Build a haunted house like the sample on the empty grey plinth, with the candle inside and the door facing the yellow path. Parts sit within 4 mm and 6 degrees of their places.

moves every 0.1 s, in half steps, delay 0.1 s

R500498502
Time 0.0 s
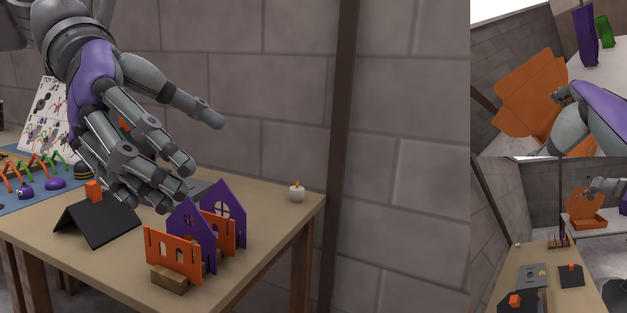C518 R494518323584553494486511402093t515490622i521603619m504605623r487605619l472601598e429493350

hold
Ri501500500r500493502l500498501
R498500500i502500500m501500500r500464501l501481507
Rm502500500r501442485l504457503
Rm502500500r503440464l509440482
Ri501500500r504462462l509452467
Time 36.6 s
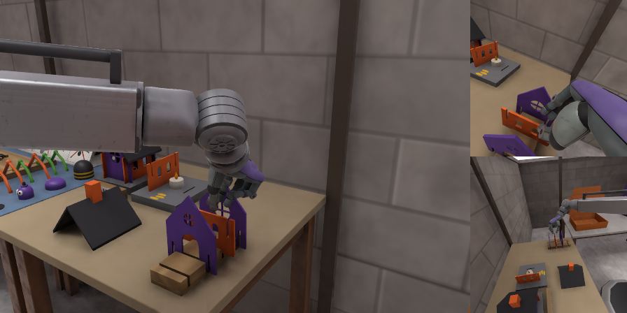C518 R494569405470593520554499584015t515532622i524562623m506563623r492531578l482532571e473521363

R498498501
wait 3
R498498501
R497498503
hold
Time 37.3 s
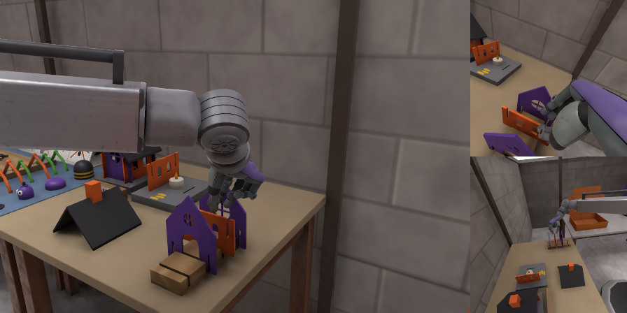C518 R494570405470593519553500585015t515532622i524562623m506563623r492531578l482532571e473521364

hold
hold
R498506500
R498516500
R498526500
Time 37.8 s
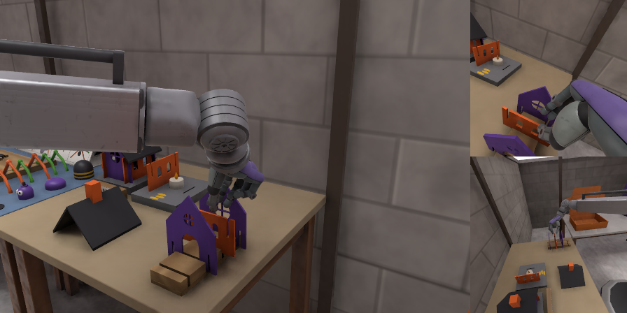C518 R494571405470593519553500585015t515532622i524562623m506563623r492531578l482532571e473522364

R498530500
R498528500
R498522500
R498516500
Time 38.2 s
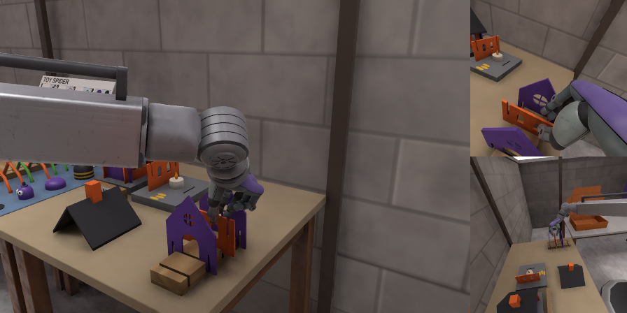C518 R494576405470593519553500585015t515532622i524562623m506563623r492531578l482532571e473527364

R498510500
R498504500
hold
hold
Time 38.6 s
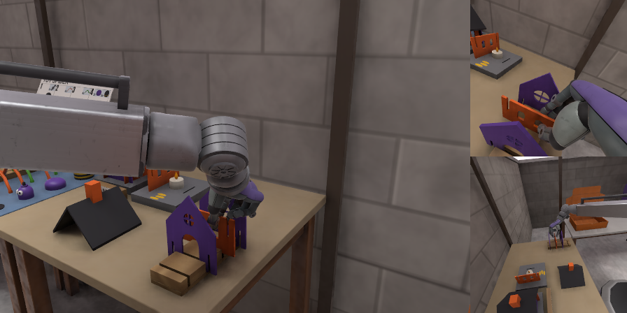C518 R494579405470593519553500585015t515532622i524562623m506563623r492531578l482532571e473529364

Rt501507500i498495499m498496500
Rt501510499i498492498
Rt501510498i498492498
Ri499495498m499496499
Rt501507498i498493498m500495499
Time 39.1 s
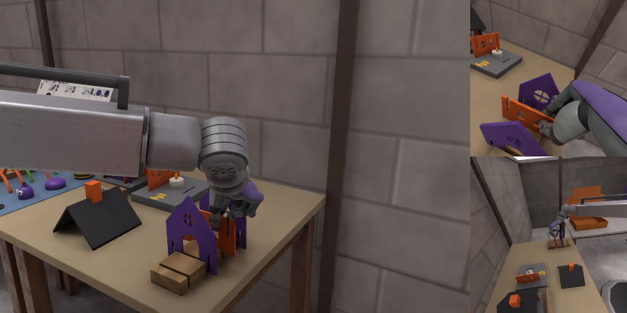C518 R494579405470593519553500585002t516540621i522556621m504559623r492531578l482532571e473529364

Rt501510497m500495499
Rt502513496m500495499
Rt502514495i500493498m500495498
Rt503516494i501494499m501494498
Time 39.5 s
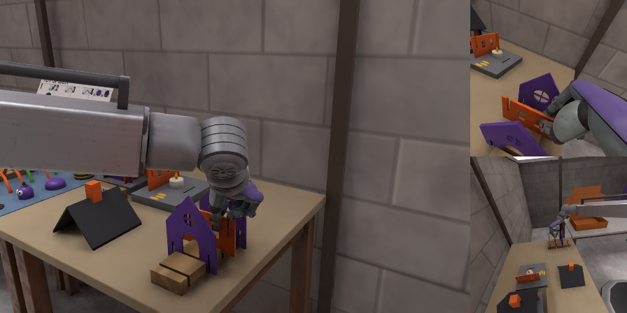C518 R494579405470593519553500585000t515541622i520555621m504556623r492531578l482532571e473529364

Ri501495498m501493496
hold
hold
R498494500
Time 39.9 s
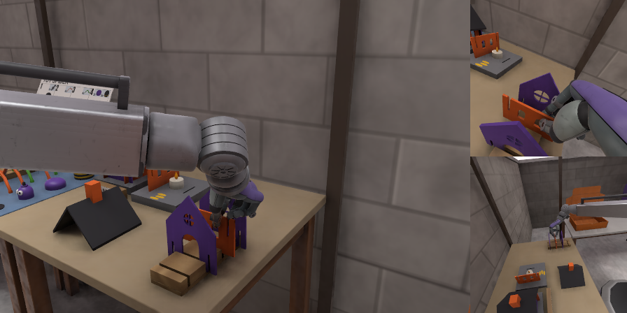C518 R494579405470593519553500585000t516542622i522556621m504556623r492531578l482532571e473529364

R498490500
R498482500
R498474500
R498464500
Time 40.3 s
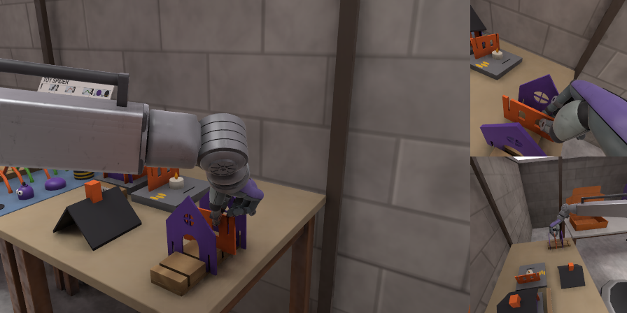C518 R494576405470593519553500585000t516542622i522556621m504556622r492531578l482532571e473526364

R498454501
R495446503503506497500
R488440505506512493500
R478434513506522491500
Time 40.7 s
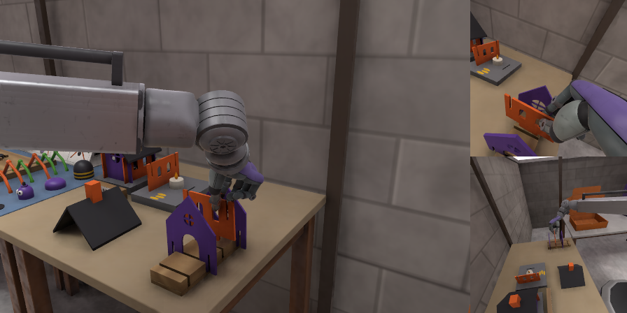C518 R494567405472594521555498583000t517542622i522556622m504555622r492531578l482532571e470518363

R468434523506530491500
R456442537506536491500
R452452546506536491500
R447464557506538493500
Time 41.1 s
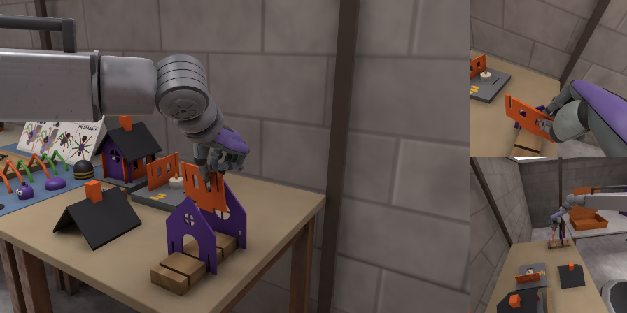C518 R487555411483594529571491570000t517542622i522556622m504555622r492531578l482532571e452509368

R448474562505538495500
R451484567505538497500
R455492570505538497500
R458502574502538499500
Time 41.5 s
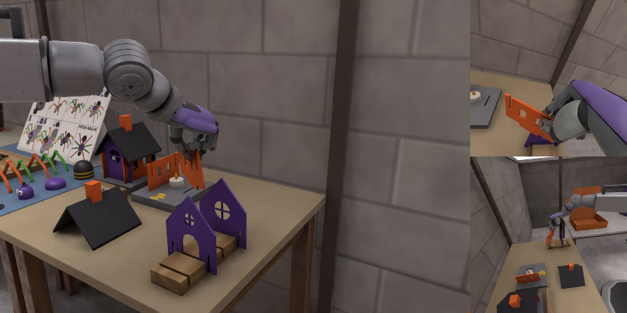C518 R478551424494593535587487548000t517542622i522556622m504555622r492531578l482532571e434508381

R460506575502538499500
R465510578502540500500
R470514575503538503500
R473518578503538503500
